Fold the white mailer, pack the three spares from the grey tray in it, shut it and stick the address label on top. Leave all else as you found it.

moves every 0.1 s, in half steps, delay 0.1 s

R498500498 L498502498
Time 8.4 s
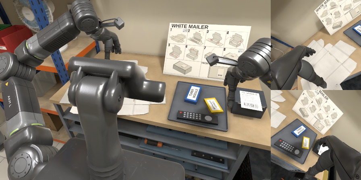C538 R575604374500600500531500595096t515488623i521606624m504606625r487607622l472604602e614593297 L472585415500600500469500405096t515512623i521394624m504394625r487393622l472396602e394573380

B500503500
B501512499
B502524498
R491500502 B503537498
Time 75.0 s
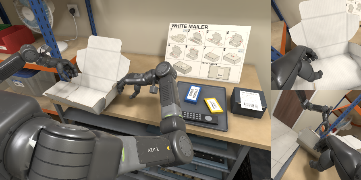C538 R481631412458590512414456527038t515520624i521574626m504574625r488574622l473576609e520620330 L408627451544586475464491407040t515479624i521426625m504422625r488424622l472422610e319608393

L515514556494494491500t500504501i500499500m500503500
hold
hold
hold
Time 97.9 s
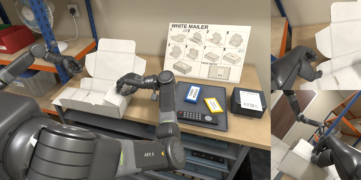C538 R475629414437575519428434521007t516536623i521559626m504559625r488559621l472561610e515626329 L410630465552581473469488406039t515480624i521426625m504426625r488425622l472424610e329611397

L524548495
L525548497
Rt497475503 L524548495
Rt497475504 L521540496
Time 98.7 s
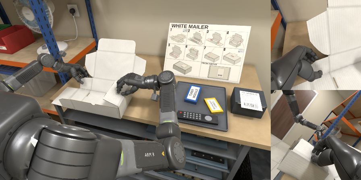C538 R476629414437575519428434521006t516538624i521559626m504559625r488559621l472561610e515626329 L417643463552581472468488406039t515480624i521426625m504426625r488425622l472424610e333616395

Lt500495500r500506500l500504500
Li500504500m500504500r500506500l500504500
Rt496473502 Lt500496500i500503500m500504500r500506500l500505500
Lt500497500i500503500m500504500r500506500l500505500
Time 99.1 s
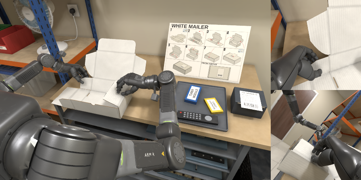C538 R475629414437575519428434521006t515538624i521559626m504559625r488559621l472561610e515626329 L417643463552581472469488406031t516475624i521429625m504431625r488432622l472428610e333616395

Lt499496500i500503500m500504500r500506500l500505500
Lt499496500i500503500m500504500r500506500l500506500
Lt500496500i500503500m500504500r500506500l500506500
Lt500496500i500503500m500504500r500506500l501506500
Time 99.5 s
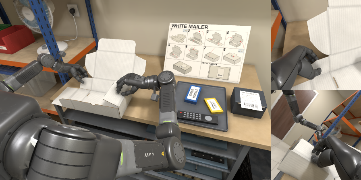C538 R475629414437575519428434521006t515537623i521559626m504559625r488559621l472561610e515626329 L416643463552581472469488406021t515471624i521433625m504436625r488439622l472435610e333616395

Lt500496500i500503500m500504500r500506500l501506500
Rt496473503 Lt500496500i500503500m500504500r500506500l500506500
Lt500496500i500503500m500504500r500505499l500506500
Lt500496500i500503500m500504500l500505500
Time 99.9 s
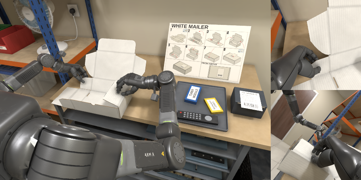C538 R475629414437575519428434521006t515537623i521559626m504559625r488559621l472561610e515626329 L416643463552581472469488406012t515466624i521437625m504441625r488447622l472443610e333616395

Lt500496500i500503500m500504500
L502502500t500495500i500503500m500505500
Lt500495500i500504500m500505500
Lt500495500m500504500
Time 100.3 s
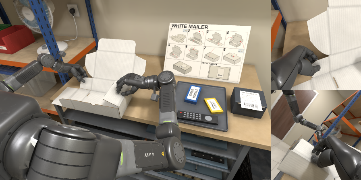C538 R475629414437575519428434521006t515537623i521559626m504559625r488559621l472561610e515626329 L416643463552581472469488406003t515461625i521441625m504446625r488449621l472447610e333616395

Lt500499499i500501500m500501499
Rt497472503 Lt501488495i500504498m500503498
Rt497473503 Lt503475489i499511496m500506497
Rt497473504 Lt504466482i499517493m501510495
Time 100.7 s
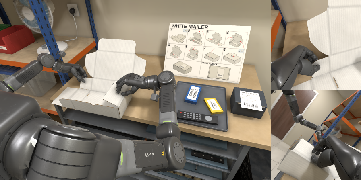C538 R475629414437575519428434521007t515537623i521559626m504559625r488559621l472561610e515626329 L416643463552581472469488406000t515459624i521442625m504447625r488449621l472447610e333616395

Lt504468483
Rt497474504 Lt503470484i500517492m501511494r501505498
hold
hold
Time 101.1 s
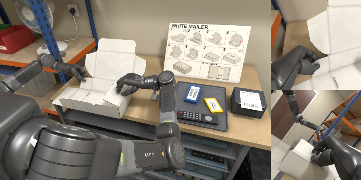C538 R475629414437575519428434521006t515537624i521559626m504559625r488559621l472561610e515626329 L416643463552581472468488406000t516456623i522442625m504447625r488449621l472447610e333616395

hold
hold
L500500502
Rt497473502
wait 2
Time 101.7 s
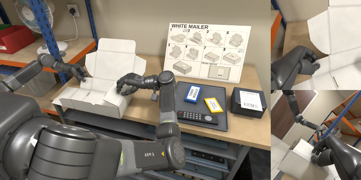C538 R475629414437575519428434521006t515537624i521559626m504559625r488559621l472561610e515626329 L416643463552581472468488406000t517457623i522442625m504447625r488450621l472447610e333616395

hold
hold
L497500495513500497500
L495498487526500493500
L492496482533500489500
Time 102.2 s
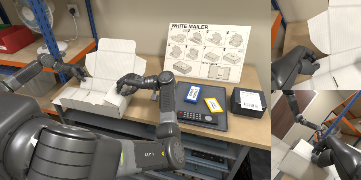C538 R475629414437575519428434521006t516537623i521559626m504559625r488559621l472561610e515626329 L416642463552581474468491406000t517457623i523442625m504447625r488450621l472447610e332617395

Rt496473503 L492496480533500489500t501471485i497518492m501511494
L494498480533500489500
L494498480535500489500
L494500480535500487500t500473485i500520491
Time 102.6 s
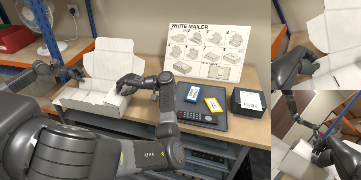C538 R475630414437575519428434521007t515536623i521559626m504559625r488559621l472561610e515626329 L415641460558581492468514406000t517455623i519441625m505448625r488452620l472447610e324621387

L494502480533500487500e468518456
L494504480533500489500e475518456
Rt497475503 L494504482531500490500t499473486e480520457
L496502489522498492500e490514469
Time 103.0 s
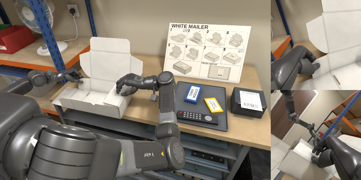C538 R475630414437575519428434521008t515536623i521559626m504559625r488559621l472561610e515626329 L414641457564576511470538412000t518455623i516441624m505448625r488453620l472447610e319625378

L499504496e495506487
Rt498476503 L502502500502500498500t498474486i504520492e498502498
Le500502500
Rt498477503
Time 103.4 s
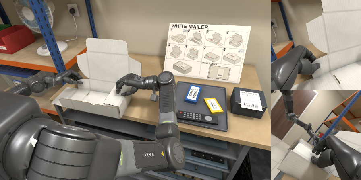C538 R475630414437575519428434521009t515535624i521559626m504559625r488559621l472561610e515626329 L414641455567572518472547416000t518455623i518441625m505448625r488453620l472447610e317626374

Lt495474486i499519492
Rt498478503
Rt498479503
R500516500496500491500 L502502498502500498500
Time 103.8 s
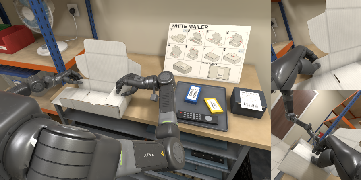C538 R475630414437575519427434521009t515534624i521559626m504559625r488559621l472561610e515626329 L413641456567572518472547416000t519455623i521441625m506448625r488452620l472447610e317627374

R498514500493500476500t498480502 L501502496507500497500
R498512500489500465500 L499504494511500498500t494474486r500502499
R498512500488502461500m500501500l500501500 L499504494513500497500
R498510500487502463500 L501504494511500496500
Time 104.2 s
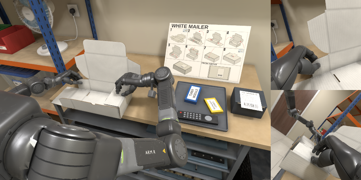C538 R475630414447584516420445523010t515534625i521559626m504559625r488559621l472561610e517623331 L413641455568571520472550418000t519455623i521441625m506448625r488452620l472447610e317627373

R498508500488500461500i500501499m500502500r500502500l500502500 L501504494509500498500
R502508498489500465500m500501500 L501502496507500497500t493474486r500503499
R502510500491500467500t498485502i500503500m500502500r500502500l500502500 L501502496506500499500
R504512499494500480500t498488500i500504500m500503500r500504500l500504500 L500504498504500499500
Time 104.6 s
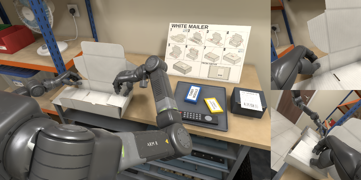C538 R475630414471595509409469527020t515524626i521559625m504560625r488561621l472563610e520617335 L413641454569568525474556421000t518455623i521441625m506448625r488453620l472447610e316629370

R504510499t498496500i500502500m500502500r500502500l500502500 Lt492475486r501500500
R507510497t497498499i500506500m500505500r500505500l500505500
R509510496t498503499i500504500m500503500r500502500l501502500
R511510496502500502500t498499499i499510500m500508500r500507500l501507500 Lt491475486r500503498
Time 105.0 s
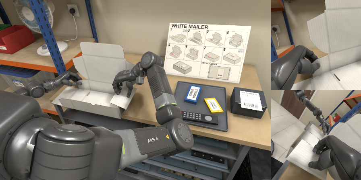C538 R476630414479598506406478528032t515515626i521563625m504563625r488564621l472566610e521615336 L413641454570567526474557422000t518455623i521441625m506448625r488452620l472447610e316629370

R511510496t499503500i499506501m500505501r500502500l500502500
R511510496501500504500t499497499i499510500m500509500r500506500l500506499
R509510496t499496499i500510500m500509500r500505500l500505499
R507510497i500509500m500508500l500505500
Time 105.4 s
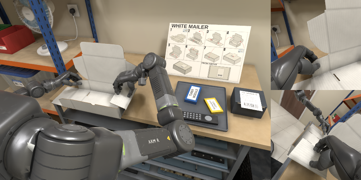C538 R477631413478597507407477528036t514520625i520571625m504571625r488569621l472571609e522615335 L413641454570567526474557422000t518456623i521441625m506448625r488453620l472447610e316629370

Rt500496499
Rt501503499i500502500m500502500
Rt502512499i500495500m500497500
Rt503521496i500489499m500494499
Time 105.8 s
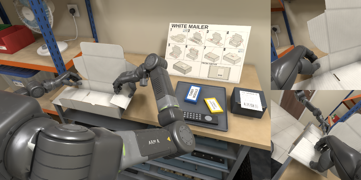C538 R478631413477597507407476528044t514519624i520579625m504578625r487574621l472576609e522616334 L413641454570567525474557422000t518456623i521441625m506448625r488453620l472447610e316629370

Rt504530491i500483497m500491498
Rt503520494i500487498m500492499
Rt499483504i501504501m500500501r500499500l500498500 L501500496
Rt498474507i501512503m500505502r500501500l500499500 Lt491475486i499520491r501504498
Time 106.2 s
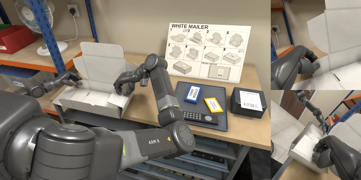C538 R478631413477597507407476528005t517546617i520564623m504569623r487574621l472576609e522616334 L413641454570567525474557422000t518456623i521441625m506448625r488453620l472447610e316629370

Ri501514503m500506502
Rt499486502i500510501r500501500l500501500 L500502498
Rt499488502i500508501m500501500 Li502521490r501503499
Rt500496501m500499500
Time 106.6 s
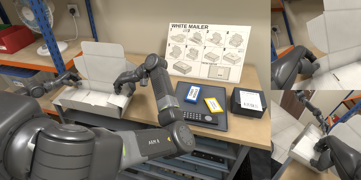C538 R478631413477597507407476528038t515522624i521576626m504575625r487575621l472575609e522616334 L413641454570567525474557422000t517456623i517442625m505448625r488454619l472447610e316629370

R501504496498504498500t500497500i500501500m500502500r500503500l500503500 Li500520491r500502499
R499502494495520487500t500499500i500499500m500503501e515490487 Lt490473486i497515494
R498500489490536479500t500497500i500500499m500506500r500504500l500505500 Li498518492
R497498485490548479500t500497500i500500499m500506500r500503500 Lt492474486i501521490
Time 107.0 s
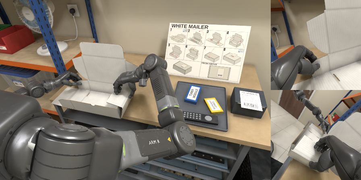C538 R478632413480598507408479532046t515517624i521580626m504576625r487577621l472578609e523615333 L413641454570567525474557422000t516456623i518441625m505448625r488453620l472447610e316629370

R495500483491552484500t500496500i499501500m500505500r500504500l500504500 Li500520491
R496500481492554488500t500496500i499504500m500504500r500504500l500504500 Li497518492r501503498
R496502481493554492500m500503500r500504500 Li494514494r501505497
R494502482495554495500t500495500i500507500m500504500r500505500l500504500 Li497518492
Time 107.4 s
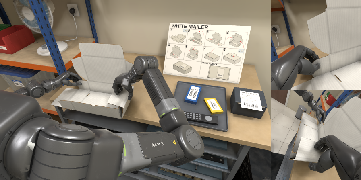C538 R478631410494600505422492563054t515513625i521581625m504582625r487581621l472584610e527614328 L413641454570567525474557422000t517456624i523441625m505448625r488452620l472447610e316629370

R490502481497554495500m500502500 Li499520491r501505497
R488502481498554498500t500495500i500507500m500504500r500505500l501502500
R488504481498554500500r500503500l501503499
R487504483500554500500t500495500i500508499m500505500r500505500l500505498 Li496518492r501506497
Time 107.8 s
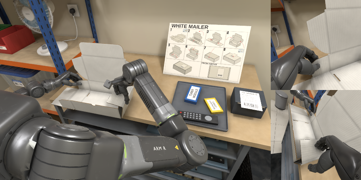C538 R476631406498600504451496587064t515508625i521588625m504586625r487587621l472588609e527616324 L413641454570567526474557422000t517456623i524441625m505448625r488453620l472447610e316629370

R485504485500554500500
R483506486503552505500t500494500i500508500m500506500r500506500l500505498
R480506488506552511500i500505500m500504500r500503500l500501500 Li498520491r502504497
R480508488507552514500t500494500i500506500m500505500r500505500l500503499
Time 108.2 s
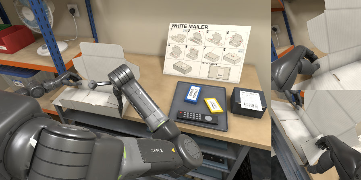C538 R473631403498600505486495599076t515502625i521596625m504592625r487592622l472593607e524620324 L413641454570567525474557422000t516456623i521441625m505448625r488454620l472447610e316629370

R480508488511548517500i500501500m500505500r500504500l500504498
R486512491515536517500i500498501 Lt493475486i500521490r500503498
R491514494519526516500m500502500
R493516494523520517500
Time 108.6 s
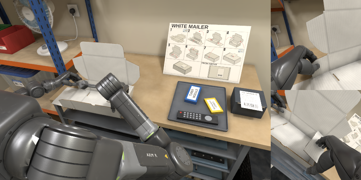C538 R469632402490598515518487597088t514497625i521600625m504599625r487598622l473595607e518627321 L413641454570567525474557422000t516456623i518441625m505448625r489453619l472447610e316629370

R493516496525516518500m500499501 Li503522490
R495518497523514517500i500499500
R496516499519512514500t501501500i500498500m500496501r500499500l499502499 Lt493475487i501521490
R498518500514508509500t501505500m500498500 Li498517493r501504498
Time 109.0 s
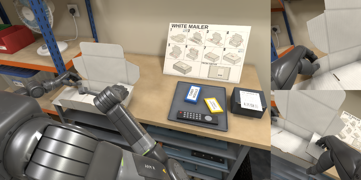C538 R468633402482593533533474591088t514496625i521598626m504600625r487598622l473595607e515634311 L413641454570567526474557422000t517457623i523441625m505448625r488453619l472447610e316629370

R500516502511502506500t501514501i500494501m500495500r500497500l499501500 Lt491473486i496515493
R501514504t501526500i500487501m500491500
R503512507502500502500t501525499i500487501m500489501r500496500l499500500 Lt492474486i497518492r500504498
R503510507t501521498i500489500m500489500r500494500l500497501 Li498520491
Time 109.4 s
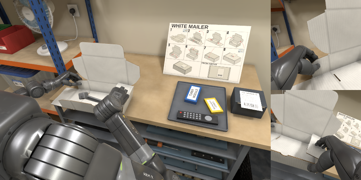C538 R467634402480588542538467587069t516510625i521591627m504599625r488596621l472595607e513636305 L413641454570567526474557422000t517456623i522441625m505448625r489453619l472447610e316629370

R503508507t500509498i500492499m500487500r500494500l500496501
R503506507t500502499i500497499m500489500r500489500l501492502 Lt492475487i497519492r501505497
R503506507t500499499i500500499l500495501 Li495517493
R501506506t500496500i500504500m500496500r500493501l500497501 Li495518492
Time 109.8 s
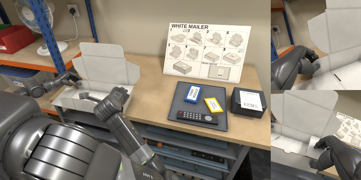C538 R467634403480588543538466586049t515519625i521578626m504589625r488591621l472590608e513636305 L413641454569567526474557422000t518457623i525441625m506448625r488453619l472447610e316629370

R498508508t500491500i500507500m500501500r500498501l500501500 Li497520491r501504498
R492508507t500489500i500509500m500503500r500501500
R486508507t500494500i500503500m499500500r499497500 L500502502i500521490r500503498
R482506508t501494500i500503500m500501500r499500500l501500500 Lr500502499
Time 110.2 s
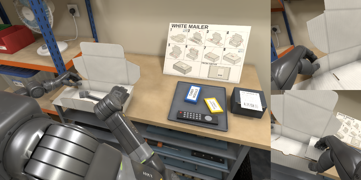C538 R467634404480588543538466586062t514509625i521586626m504587625r488589621l472588609e512637307 L413641453570567526474557422000t516456623i520441625m505448625r489454619l472447610e316629370

R484506507t501497500 Li497520491
R491508504r500499501 Lt491473486i494515494r501504497
Rt500501500 Li496518492
Li500521490r500503498
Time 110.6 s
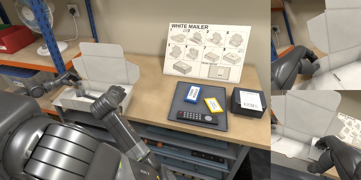C538 R464634405480588543538467586069t515504625i521588626m504588625r487591621l473588609e510638309 L413641454570567525474557422000t516456623i520441625m505448625r489453619l472447610e316629370

Lt493475487i498521490r500501499
Rr500497500 Li494517492r500502498
Rt500502500i500501500m500499500r500496500l499500500 Lt490472486i491514494r500504497
Rt501507500i500499500m500498500r500493500l499498500 Lt491473486i493517492r500504498
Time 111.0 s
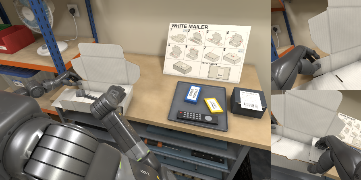C538 R464634405480588543538467586069t515504624i521588626m504588625r487590622l473588609e510638309 L413641454570567525474556422000t518457624i527442625m506448625r489451619l472447610e316629370

Rt501510500i500496500r500499500l499503500 Lt492475486i497521490
Rt500508500i500497500m500498500r500494500l500498500
Ri500497500m500497500r500492500l500496500 Lt493475487i501522490
Rt500503500m500496500r500490500l500494500
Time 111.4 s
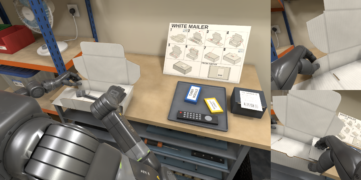C538 R464634405479588543538467586060t516511625i521586626m504586625r488590621l472588609e510638309 L413641454570567525474557422000t516456623i516442624m505448625r489453618l472447610e316629370

R502506500501500506500t500502500m500498500
R500506500509502516500t500499500i500502500m500502500r499497501l500502500 Lt491473486i493516493r501504498
R500508498515504524500t500495500i500504500m500505500r499503501l500506500
R500508498519504526500t500492500i500506500m500507500r500506500l500509499 Li494518492r500503498
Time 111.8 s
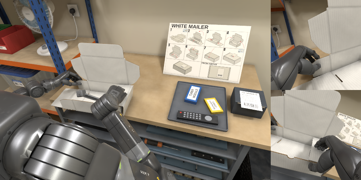C538 R464634405477586545540466585059t515510625i521585626m504584625r488586621l472583609e510638307 L412641454569567526474556422000t518457624i526442625m506448625r489451619l472447610e316629370

R500506500517504526500t501494500i500503500m500504500r500503500l501503500 Lt493474486i498522490r500502499
R500506502515506524500t501496500i500503500m500503500r500504500l501503499e487510463
R500506502513504517500t500499500i500501500m500501500r499501500 Li495520490r500503499
R500506502509504508500l500502499 Li492517492
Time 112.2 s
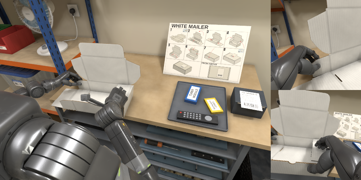C538 R463633405465575556549463579072t515503625i521590626m504590626r488592622l473591609e507641298 L413641454570567526474557422000t518457624i528442625m506448625r489451619l472447610e316629370

R501506504i500502500r499497500l499501500 Li495519491r501505497
R501506504502502500500t500507500i500499500m500498500 Lt494475487i500521490r501505498
R499506504502502500500t501515500i500494500m500496499
R495504503t501522499i500490500m500494499r500493500l500497501 Lt494474487r500503498
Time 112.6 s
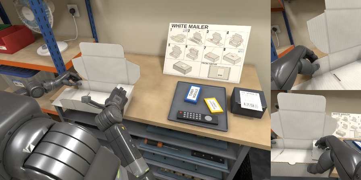C538 R463634406464571560551461576072t515503625i521591626m504590626r488593621l472591609e505642296 L413641454569567525474557422000t516457623i522441625m505448625r489452619l472447610e316629370

R493504503t501514500i500495500m500497500
R493502503t501508499i500495499m500494500r500490500l500494501
R495504503t501502499m500495500r499487501l500491500
R495504503t502503499m500495500r499487501l500491500
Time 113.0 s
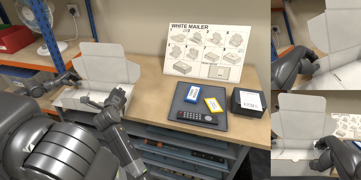C538 R462634406465571561552460576052t514516625i521583626m504584625r488590621l473588610e504643296 L413641454569567526474557422000t516457624i523441625m505448625r488452619l472447610e316629370

Rt502502500
Rt502502500r500490500
Rt502501500i500501500
Rt501501500l500498500
Rt501500500
Ri500501500m500501500
R497510497493498496500t501498500i500503500m500503500r500496500l499501500
